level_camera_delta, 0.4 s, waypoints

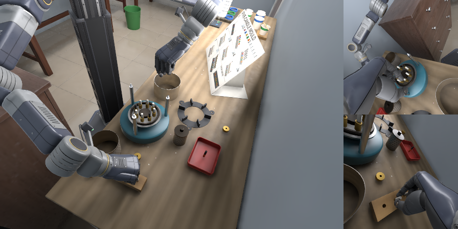R -84 604 234, 0 100 0, 96 0 27, 0, tips 15 36 124, 17 55 126, 6 44 70, -10 41 61, -21 40 56. L 19 437 556, 0 100 0, 87 0 49, 7, tips 15 -31 125, 15 -63 126, 6 -44 74, -10 -40 66, -21 -39 59. Base. Camera 649, 8 77 63, 100 -10 0

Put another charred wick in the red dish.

R499500500500500500500t500504499i501496499m500500500r500500500l500500500 L416520437500534500499t500500500i500501500m500500500r500500500l499500499 B500500500
